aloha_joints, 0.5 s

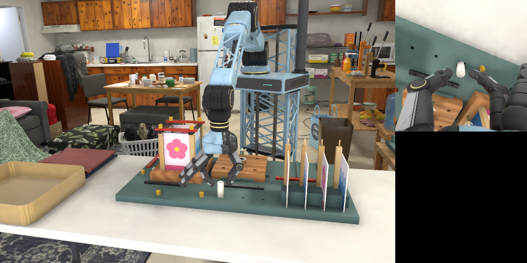R joints -26 66 -2 63 3 51 67, 841 360 82, 0 0 -100, 72 -70 0, 35, tips 0 -30 176, 30 125 157, 0 28 178, -30 125 157. Torso joints 607. Base. Camera 1642 988 542, -71 -64 -27, -66 75 -3
[-0.453, 1.148, -0.043, 1.096, 0.051, 0.899, 1.175, 0.23, 0.000, -0.030, 0.176, 0.030, 0.125, 0.157, 0.000, 0.028, 0.178, -0.030, 0.125, 0.157, 0.607, 0.000, 0.000, 0.000]

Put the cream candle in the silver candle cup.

[-0.453, 1.159, -0.043, 1.094, 0.052, 0.888, 1.174, 0.21, 0.000, -0.028, 0.176, 0.030, 0.125, 0.156, 0.000, 0.027, 0.178, -0.030, 0.124, 0.157, 0.607, 0.000, 0.000, 0.000]
